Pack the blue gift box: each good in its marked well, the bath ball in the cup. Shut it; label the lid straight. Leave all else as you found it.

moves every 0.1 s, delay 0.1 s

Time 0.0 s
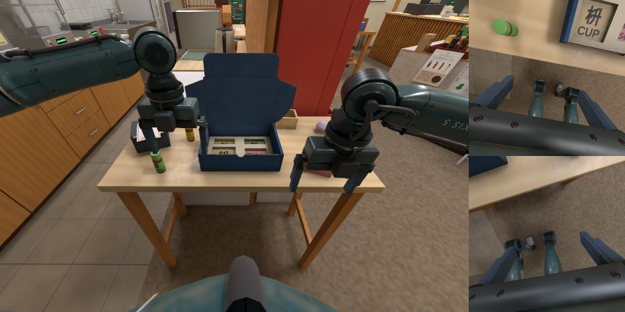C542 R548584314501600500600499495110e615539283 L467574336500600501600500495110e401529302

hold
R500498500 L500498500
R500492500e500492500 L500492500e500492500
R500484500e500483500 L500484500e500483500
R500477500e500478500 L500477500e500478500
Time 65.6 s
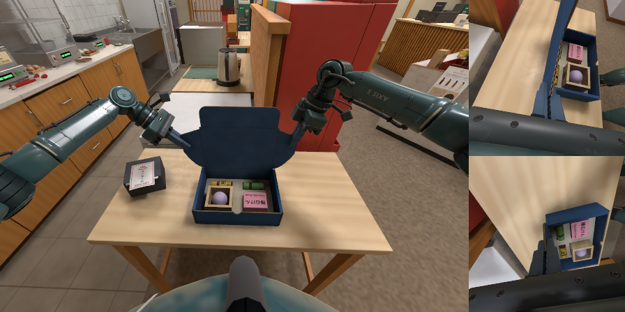C542 R545590362474597501495500400002e598544298 L463594366570571498497500400002e398564297

R500500497500508500500 L501502496499492500500
R499500495500514500500 L501503493499486500500
R499500493500519500500 L501503492499482500500
R498500492500523500500 L502504490499478500500
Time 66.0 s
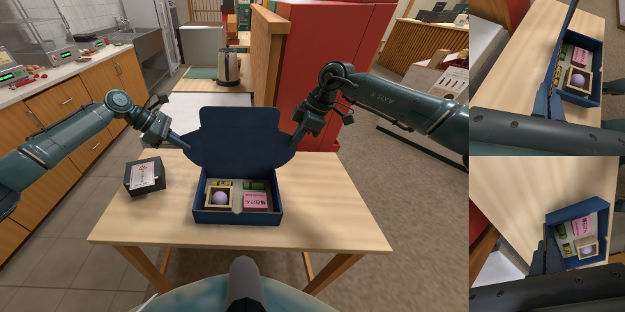C542 R545590360475597507476501403002e601544295 L463594364570571512516501401002e391565291

R497500492499526500500 L503504489499474500500
R496500492499528500500 L504505488498473500500
R495500491499528500500 L504506488498473500500e484491484
R494501490500528500500 L506507488499473500500e489495488
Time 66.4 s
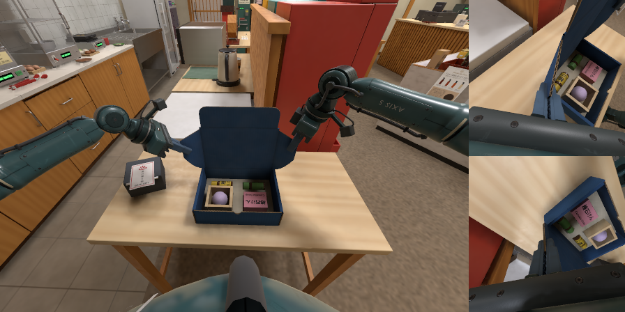C542 R543590356479596517441501419002e605544292 L465593360560570539553502415002e383563283

R493502490502528501500 L506508487500473500500
R493502490503528501500 L507509487501473500500
R492503491503528501500 L508510487502474499500
R492503491503529502500 L509511488502473498500
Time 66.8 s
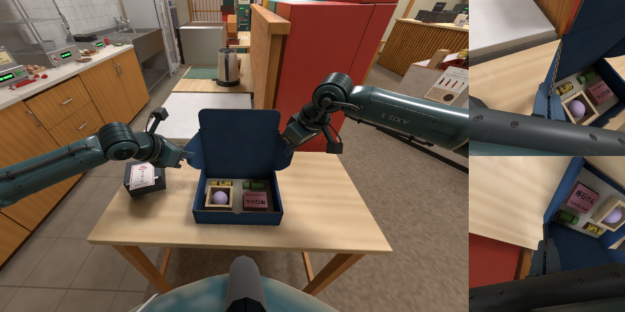C542 R540591352487594530414505450002e607543291 L468594355540565564583505444002e382566281

R491504490503530503500 L510512488502472498500
R491504490504530504500 L511513489503472497500
R491505490505529504500 L510514489504473496500
R493506490506523504500e493502505 L508515490506479496500
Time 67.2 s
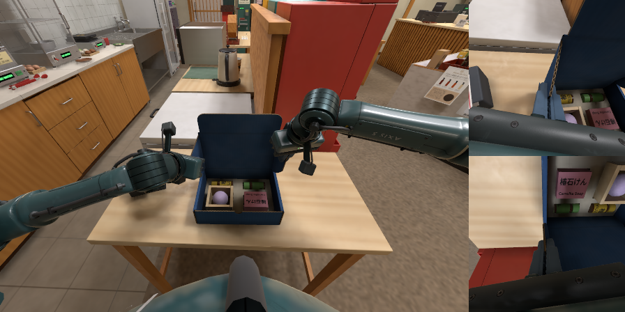C542 R535592348498590544401503490002e605545293 L472595351512555582599503483002e395579286

R496507490508517503500 L506516490507485496500
R498509489510511502500 L503518489509491497500
R499511487513507502500 L501520488512495497500
R500512487513505501500 L500521488512497498500
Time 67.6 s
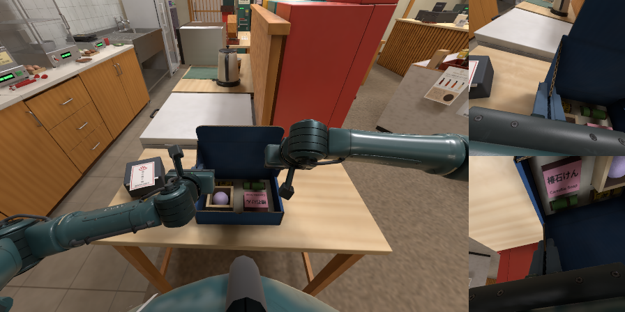C542 R533596343503579561400499507002e604549293 L474599346501537593600499499002e400589283

R500511488512503501500 L499520489511498498500e499513487
R501510491510502500500 L499518492508498498500e499509490
R501507494506501500500 L499516494505499499500e499507492
R501503497502501500500 L498513496
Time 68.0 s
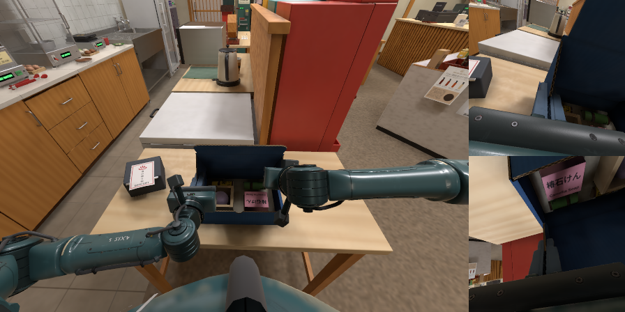C542 R533600339505566575400498508002e604554292 L474602343500519598600497500002e400592279

hold
hold
R500500500500500500500
hold
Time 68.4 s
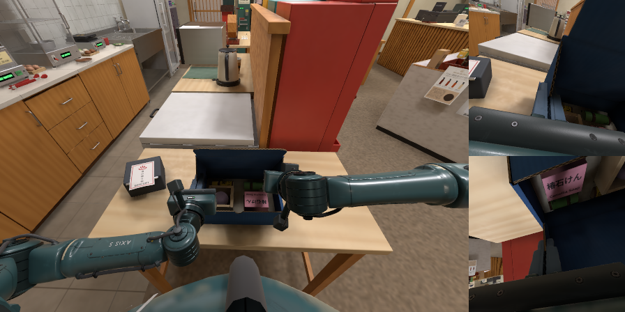C542 R533600339505565576400498508002e604555292 L474602343500518598600498500002e400593278

hold
hold
R500500501499500500524
hold
hold
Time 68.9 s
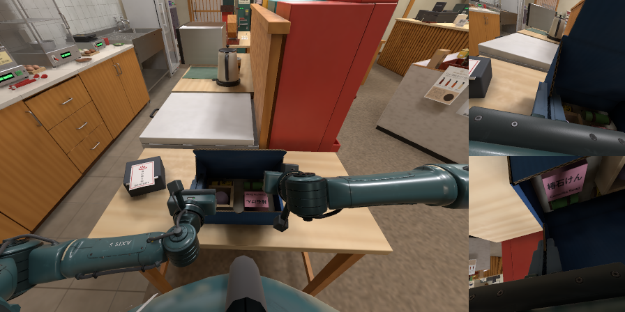C542 R533600339505565576400498508012e604554292 L474603343500518598600498500002e400593278

hold
R500500499
R500494491498501501500
R499485482
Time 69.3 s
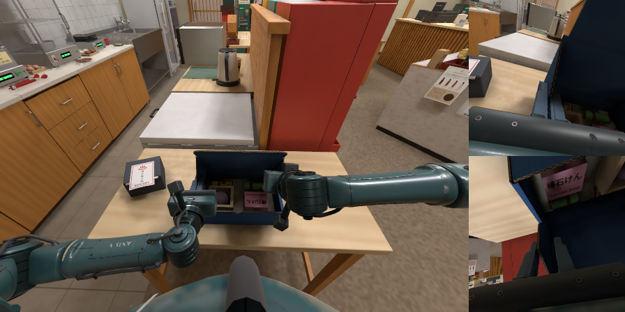C542 R533600338505566575400498509026e604554292 L474603342500518598600498500002e400593278

R499484481498498499500 L497507500496500500500
R499487485497495498500 L497507500497501501500
R499490490494488495500 L496507500496502501500
R500492493491481492536 L496507500496502501500
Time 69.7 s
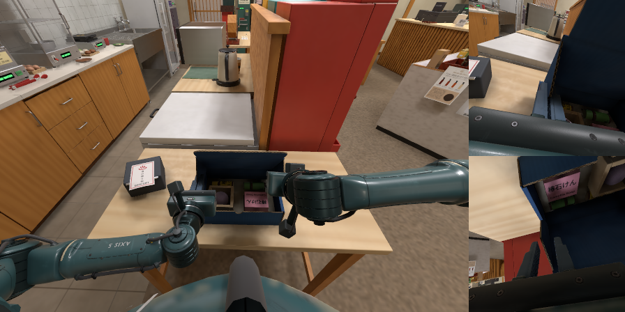C542 R532593331502569573400500504026e607550291 L474603342502517598600499498002e399592278

R506487496489475489500e523474482 L496507500496502501500
R512480497488472488500e525468476 L496506500496502501500e496496499
R517472501487471488500 L496506500496502501500
R520467505487470487500
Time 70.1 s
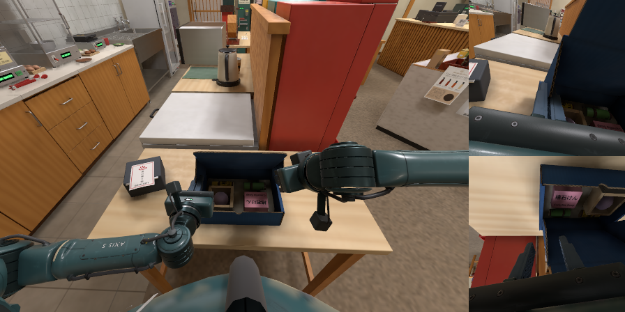C542 R536586329490581558407513466052e616538281 L473603342505518598600502494002e396590277

R517468508487470487500
R513473509487470488500
R508477510486469488500
R506479512486469487500
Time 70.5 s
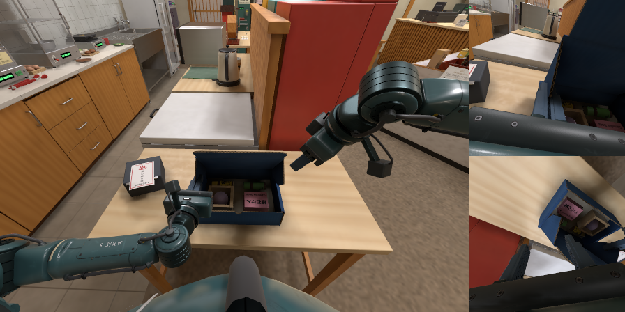C542 R543573332485592535434517427062e617530279 L473603342506518598600503493002e396590277

R501480514487470487500
R497482516487471488500
R486484518489473489500
R474487520490477490500
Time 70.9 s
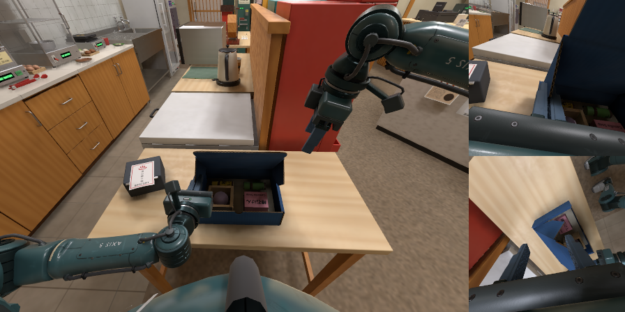C542 R543564338492599510474507404062e604525291 L473603342506518598600503493002e396590277

R459493521493484493500
R447498520497491496500
R444506515
R445512510500499500500
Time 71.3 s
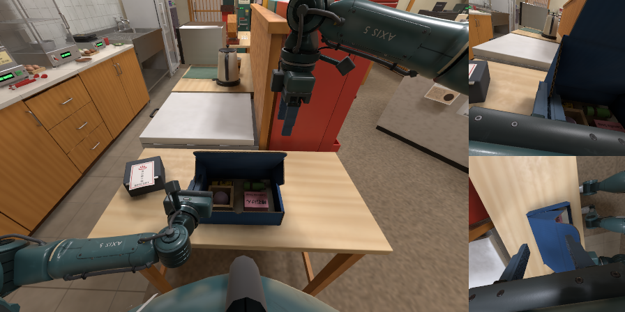C542 R525561347500600500495500400062e580522303 L473603342506518598600502493002e396590277

R460517503e469502509
R477518495e487502504
R491515490e501504501
R497511488500501500500e506506500
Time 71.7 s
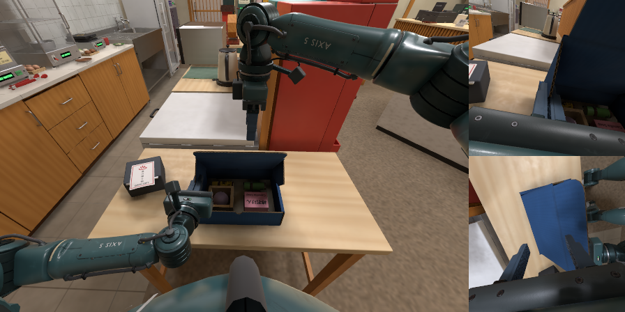C542 R510568347500600500496500400062e572523306 L473603342506518598600502493002e396590277

R499511487498501500500
R499514486497500500500
R499517488497500500500
R500517491497500500500
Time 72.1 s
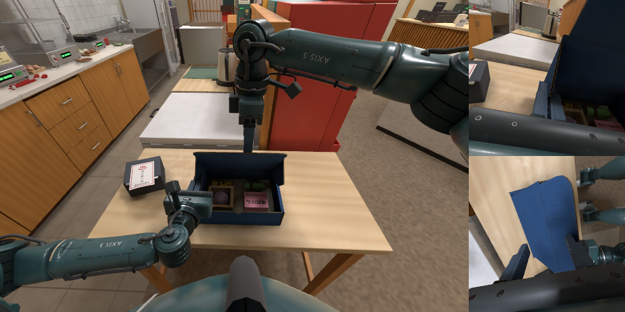C542 R509573341500600497495497400062e574526306 L473603342506518598600503493002e396590277

R500518494497500500500 L498505501
R500520497497500500500
R500521501497500500500
R500520503498500500500
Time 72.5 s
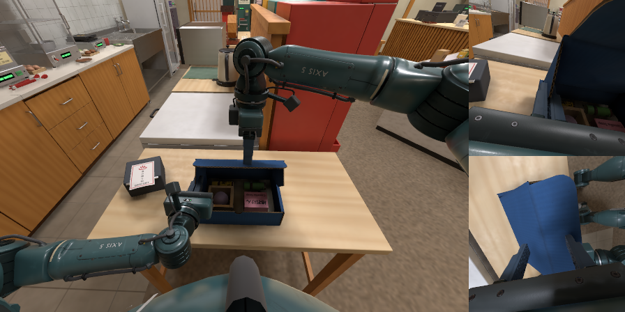C542 R509579338500600491495491400062e574530307 L473604342506518598600503493002e396590277

R501519505498500500500
R501517507499501500500 L498504501497499499500
R501517508499501500500
R500516510500500500485
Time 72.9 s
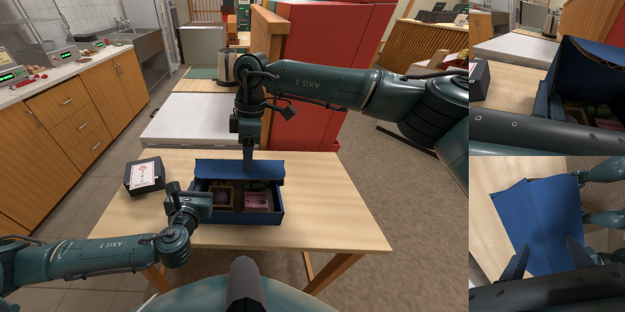C542 R509585339500599487495487401063e573534307 L473604342506518598600503494002e396590277

R500514511509500500500
R500512511522500499476
R501508511525501499500
R502505511521501499488 L500503499
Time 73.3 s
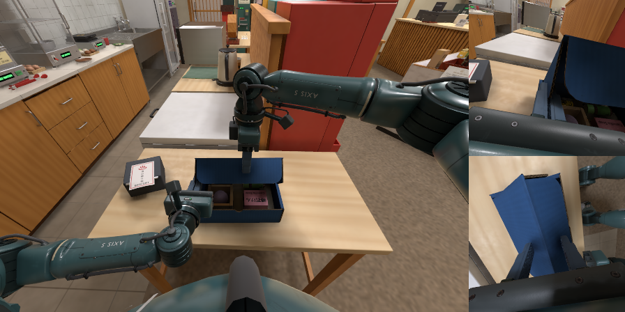C542 R509590341500600504496504400039e577533306 L473604343504519598600503495002e397590277

R502503508513500500500
hold
R501502504
R501502504500501499515
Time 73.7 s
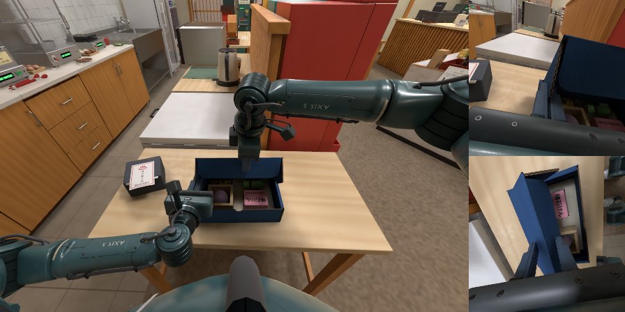C542 R509591343500598519496519402031e579532306 L473604343504519598600503495002e397590278

R501502500494501499500
R501501496486501500519
R500499495483500500500
R500499495484500500500 L500503499498501498518
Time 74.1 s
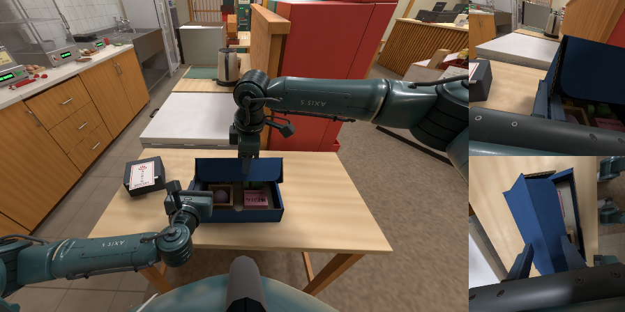C542 R509591342500600505495505400053e576534306 L473604343504519598600503495002e397590277

R500499498490500501500
hold
hold
R500501500 L500500499
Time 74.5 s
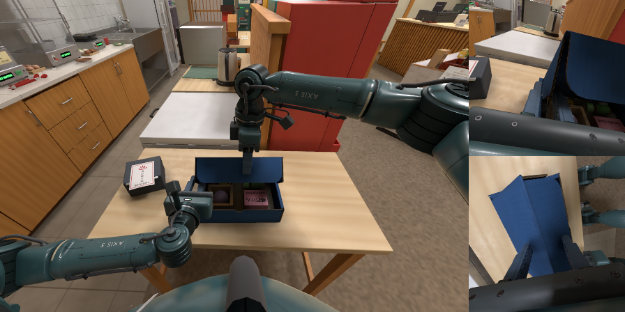C542 R509590341499600493495493400053e575535307 L473605342505520598600502495020e396590277

L499498489
L498496476499500500526
L494496469499500503500
R500501500500500500497 L489497470498500505500e490497490
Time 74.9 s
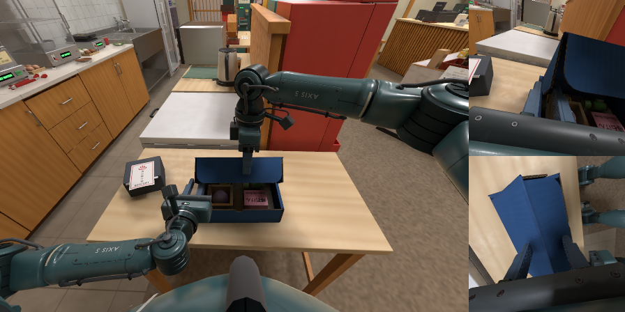C542 R509590341499600493495493400053e575535307 L472603335505521598600502494029e395591274

R500504497502500499500 L476502481497499506500e480487488
R500507493505500499500 L461507496497499507500e469475484
R500511490509500499500 L451512508497499506500e463466480
R500514488512501499500 L447514516498499505500e465461479
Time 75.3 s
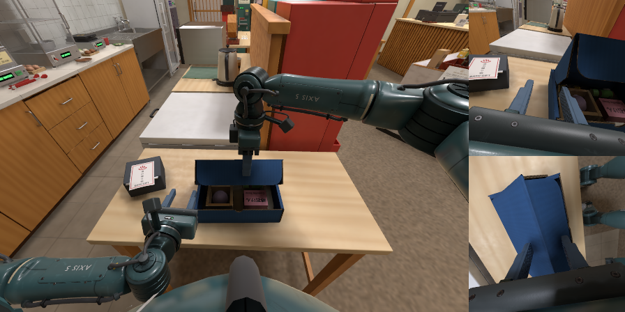C542 R509592339500600498495498400050e577535306 L460605329502525597599511495046e382581267

R500516488514501500500 L443512518498500507500e468457477
R500516489515500500500 L440509517496501509500e471454475
R499517489515500499500 L438503513496502511500e475451473
R499517490515500499500 L437498509495503513500
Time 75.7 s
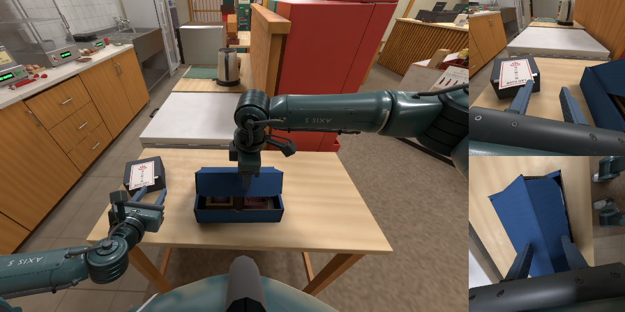C542 R509598334501598520495520402050e581535305 L435609337500530595597522493046e370562256

R499515493513500500500 L438492504494504515500
R500512495510500500500e497502501 L439487500494504517500
R500508497505500500500e499499500 L449486498493505519500
L461488496492506521500
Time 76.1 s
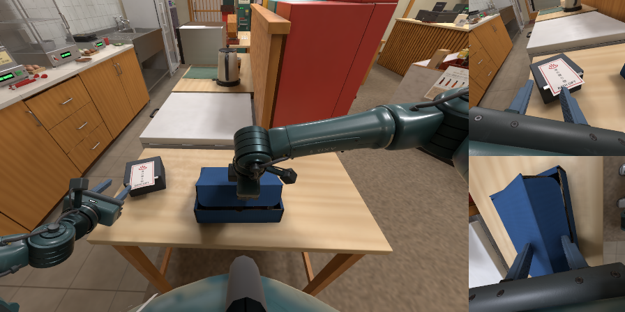C542 R509604331502593538496538407050e581536305 L409606338497537593588544485046e365542243

L482493496491506523500
R500499501500501500500 L502497496491506526500
L526505497490507528500
L545510498489508529500
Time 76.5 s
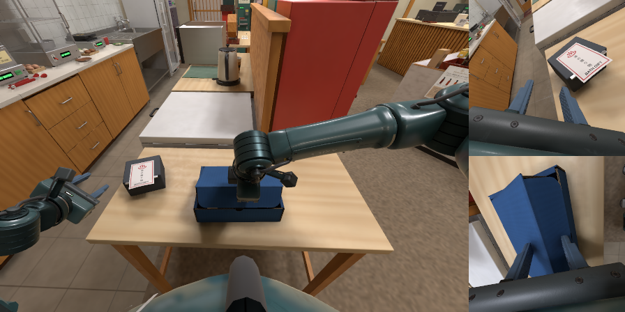C542 R509603330502592538495538408050e580534305 L404602336490547588565570470046e365540242

L552514499488508529500
L549514501489508529500e519555551
L535511504491507524500
R500501501 L519509506494505517500
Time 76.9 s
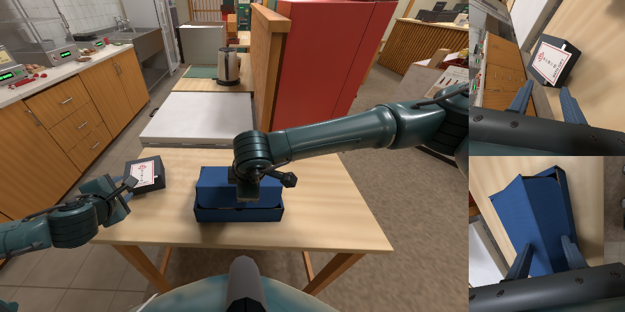C542 R509604330502593538495538408050e580534305 L424608336479554581528583452046e372562261

L506506504497502510500
L501502502499501504500
hold
hold
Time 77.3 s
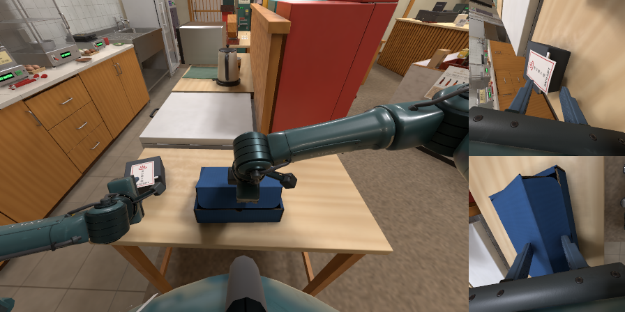C542 R509604331502592538495538408050e580534305 L427610338474554580516584448046e374566265

hold
hold
L500500501
L499500502
hold
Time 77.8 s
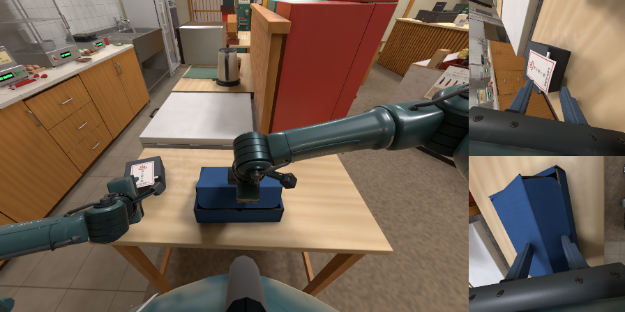C542 R509604331502592538495538408050e580534305 L427610338474554580516584448046e374566265

hold
hold
R501501502505497500493
R501502504509495500500
R501501503507497500496
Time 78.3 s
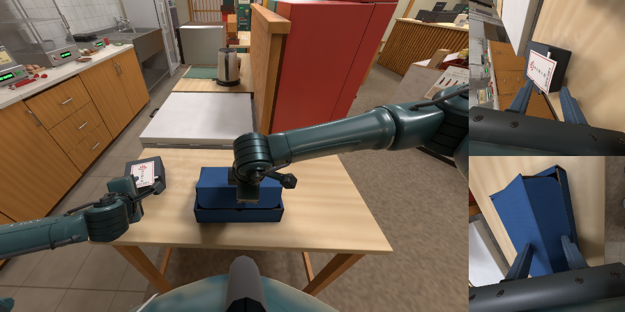C542 R509604331501591542498542409045e581534305 L427610338474554580516584448046e374566265

hold
hold
hold
hold
R500501502502500499497
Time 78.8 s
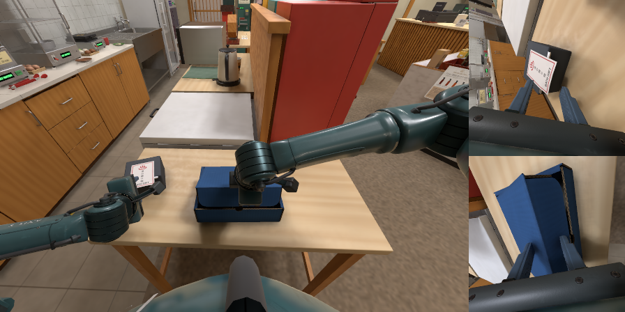C542 R509604331500589546499546411045e581534305 L427610338474554580516584448046e374566265

R501501503505500499500
R501502502507501500500
R500504501506501500500
R500506499504500500500
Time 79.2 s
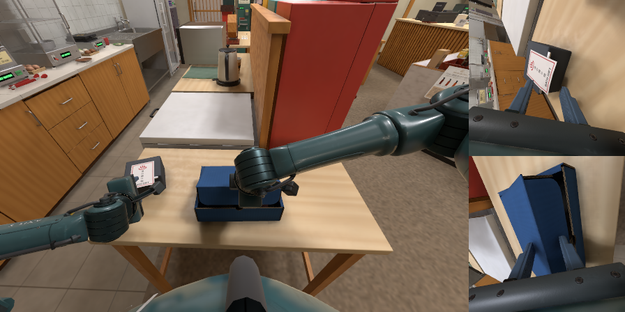C542 R509605332501585553499553415043e580535305 L427610338474554580516584448046e374566265

R500506499504500500500
R500506499504500500497
R500506499504500500490
R500507499504500500500
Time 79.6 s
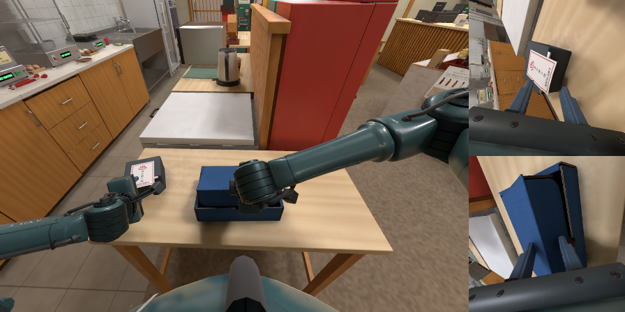C542 R509607331501582558499558418034e579537306 L427610338474554580516584448046e374566265

R500507499503500500508
R500506498502500500521
R500505497497500500500
R500505495493500500500
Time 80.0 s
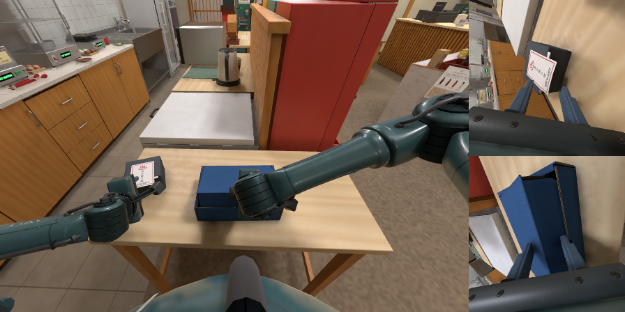C542 R509609330501581559500559419055e578538306 L427610338474554580516584448046e374566265

R500505494491500500513
R500507492489500500500
R500506493489500500500
R500506492489500500500
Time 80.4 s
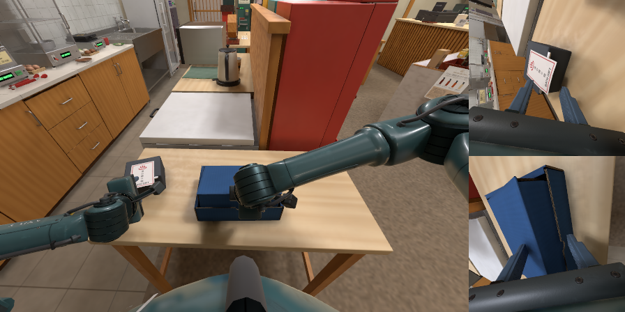C542 R509611328501588547500547412068e580539306 L427610338474554580516584448046e374566265

R500505493488500500500
R499504494485500500500
R499504496484500501500
R499503497486500501500
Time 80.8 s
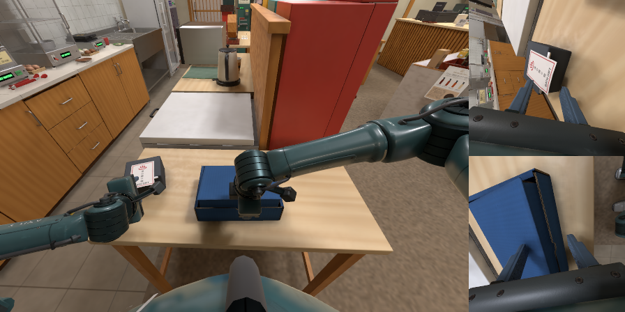C542 R509613325500596528499528404068e581540305 L427610338474554580516584448046e374566265

R500503498487500500500
R500503498487500500500
R500504498487500500500
R500504499488500500500
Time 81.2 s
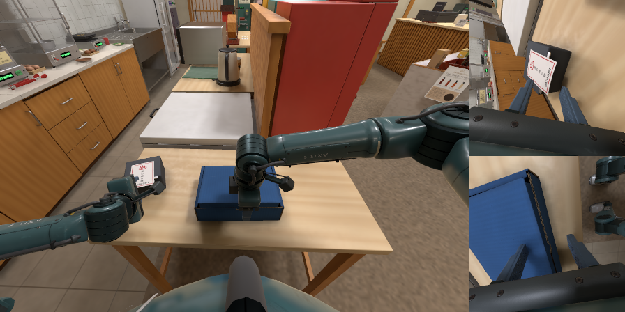C542 R509614324500600509499509400068e581542305 L427610338474554580516584448046e374566265

R500504499490500500500
R500506499
R500500500501500500500
R500501500500500500500
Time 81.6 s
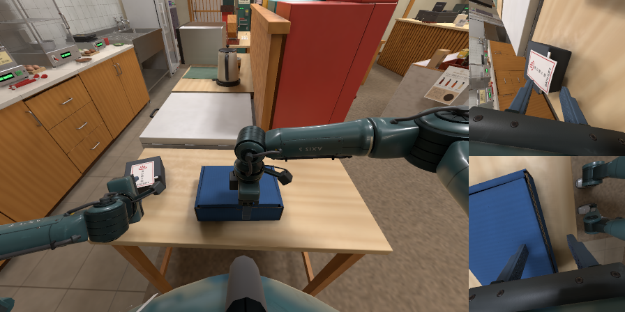C542 R509614324500600502498502400068e580543306 L427610338474554580516584448046e374566265

hold
hold
hold
hold
R501489501
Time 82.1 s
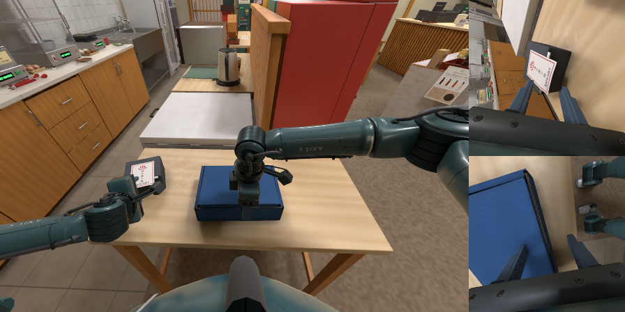C542 R509614324500600501498501400068e580543306 L427610338474554580516584448046e374566265

R500478506501499500460
R499478524506499500460
R498485544511499500460
R496492559513500500460
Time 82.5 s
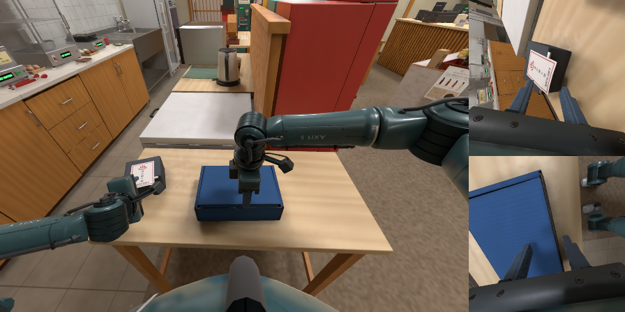C542 R509606334500600509500509400044e579539306 L427610338474554580516584448046e374566265

R496497566514500500460
R496503568513500500465
R496507568511499500500
R496513567510499500500
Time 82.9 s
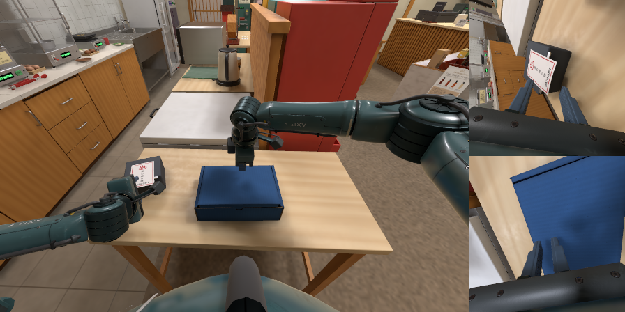C542 R507606363500596527500527404008e569541308 L427610338474554580516584448046e374566265

R496518564509500500500
R496519552507500500500
R496517538505500500500
R496517532505500500500
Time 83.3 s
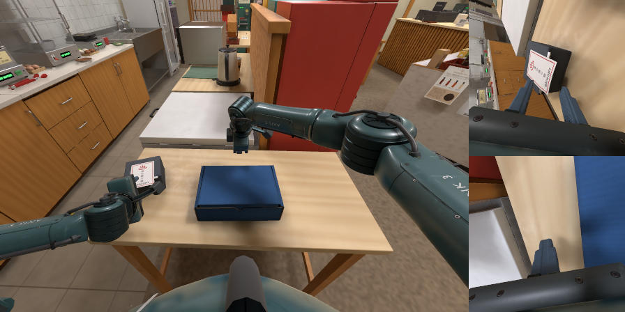C542 R506613385500594535501535406000e553549309 L427610338474554580516584448046e374566265

R496518527
R497519518502500501500
R498518510502500500500
R499512503502500500500
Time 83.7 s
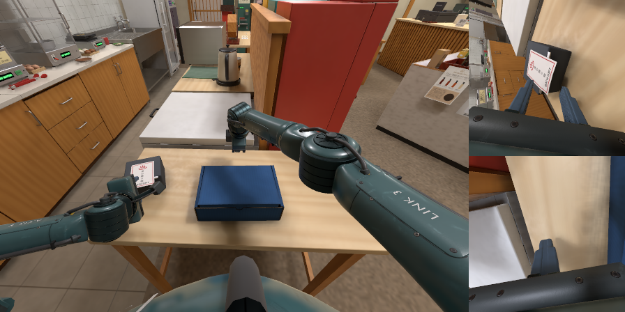C542 R505621393500592539501539408000e534556304 L427610338474554580516584448046e374566265

R498504493
R502500488
R502500486
R500499486
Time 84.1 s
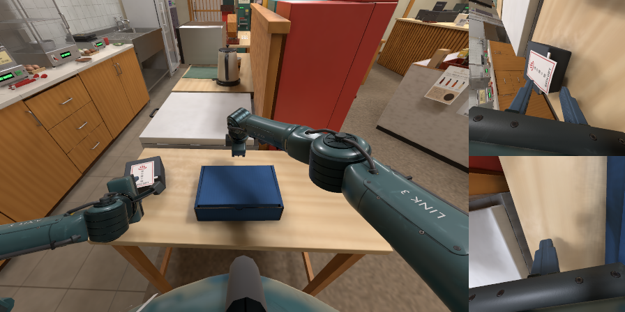C542 R505622389500592540501540408000e547555307 L427610338474554580516584448046e374566265

R499499477
R500499465
R501499459e533485503
R501499460
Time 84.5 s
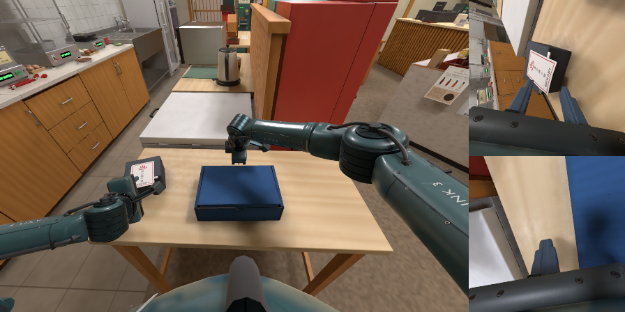C542 R505622376500592540500540408000e560550309 L427610338474554580516584448046e374566265

R501500472
R500501487
hold
hold
